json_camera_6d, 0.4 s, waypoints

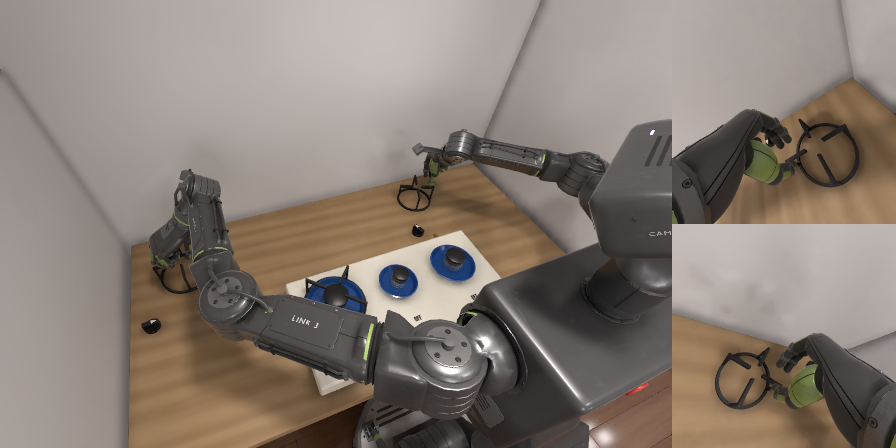R 303 -149 1086, -3 67 74, 2 -74 67, 26, tips 15 26 124, 24 67 126, 6 67 125, -10 40 66, -22 39 60. L -390 85 831, -3 66 75, 89 -32 32, 26, tips 15 -26 124, 24 -67 125, 6 -67 125, -10 -40 66, -22 -39 60. Base. Camera 799, 3 -67 -74
{"right": {"position": [0.303, -0.149, 1.086], "rotation": [-0.999, -0.036, -0.008, 0.021, -0.743, 0.668], "gripper": 0.026, "thumb": [0.015, 0.026, 0.124], "index": [0.024, 0.067, 0.126], "middle": [0.006, 0.067, 0.125], "ring": [-0.010, 0.040, 0.066], "little": [-0.022, 0.039, 0.060]}, "left": {"position": [-0.390, 0.085, 0.831], "rotation": [-0.451, -0.675, 0.584, 0.892, -0.322, 0.316], "gripper": 0.026, "thumb": [0.015, -0.026, 0.124], "index": [0.024, -0.067, 0.125], "middle": [0.006, -0.067, 0.125], "ring": [-0.010, -0.040, 0.066], "little": [-0.022, -0.039, 0.060]}, "base": [0.000, 0.000, 0.000]}

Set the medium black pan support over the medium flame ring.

{"right": {"position": [0.304, -0.149, 1.085], "rotation": [-0.999, -0.032, -0.013, 0.015, -0.744, 0.668], "gripper": 0.026, "thumb": [0.015, 0.026, 0.125], "index": [0.024, 0.068, 0.125], "middle": [0.006, 0.068, 0.125], "ring": [-0.010, 0.041, 0.067], "little": [-0.021, 0.039, 0.060]}, "left": {"position": [-0.395, 0.091, 0.835], "rotation": [-0.450, -0.677, 0.583, 0.893, -0.319, 0.318], "gripper": 0.026, "thumb": [0.015, -0.026, 0.124], "index": [0.024, -0.068, 0.125], "middle": [0.006, -0.067, 0.125], "ring": [-0.010, -0.040, 0.066], "little": [-0.021, -0.039, 0.060]}, "base": [0.000, 0.001, 0.000]}
